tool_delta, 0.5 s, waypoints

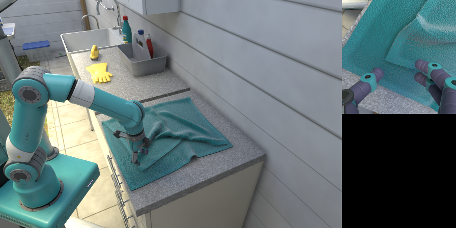R -111 638 611, 5 99 16, 31 -16 94, 39, tips 0 -27 122, 10 27 123, -10 26 123. Camera 1578, 0 58 81, 100 0 0

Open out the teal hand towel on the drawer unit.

R503497539500500500501t500500500i500500500m500500500
